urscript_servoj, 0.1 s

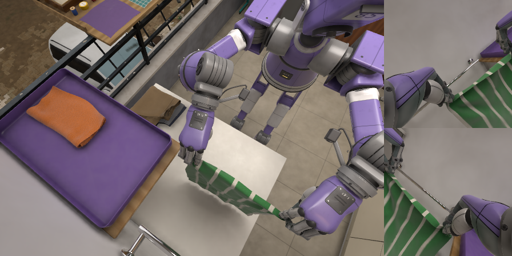R joints 107 21 -35 89 41 -90 26, 650 -89 1241, 36 11 -93, 90 22 37, 0, tips 13 39 125, 20 52 126, 4 51 126, -12 47 122. L joints 108 28 -32 88 47 -89 21, 649 153 1257, 36 -11 -93, -90 22 -38, 0, tips 14 -45 125, 22 -49 125, 2 -49 127, -13 -47 122. Torso joints 426. Base. Camera 762 -18 1739, -33 -24 -92, -56 83 -1
servoj([1.8688, 0.3712, -0.6108, 1.5588, 0.7088, -1.5636, 0.4576]) # right
rq_move(255) # right
set_thumb([0.013, 0.039, 0.125]) # right
set_index([0.020, 0.052, 0.126]) # right
set_middle([0.004, 0.051, 0.126]) # right
set_ring([-0.012, 0.047, 0.122]) # right
servoj([1.8837, 0.4934, -0.5540, 1.5407, 0.8141, -1.5528, 0.3592]) # left
rq_move(255) # left
set_thumb([0.014, -0.045, 0.125]) # left
set_index([0.022, -0.049, 0.125]) # left
set_middle([0.002, -0.049, 0.127]) # left
set_ring([-0.013, -0.047, 0.122]) # left
set_torso([0.426])
set_base([0.000, 0.000, 0.0000])

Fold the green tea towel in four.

set_thumb([0.017, 0.061, 0.118]) # right
set_index([0.019, 0.039, 0.121]) # right
set_middle([0.004, 0.045, 0.123]) # right
set_thumb([0.017, -0.066, 0.116]) # left
set_index([0.020, -0.036, 0.120]) # left
set_middle([0.004, -0.041, 0.122]) # left
set_ring([-0.013, -0.048, 0.122]) # left
set_base([0.000, 0.000, -0.0001])
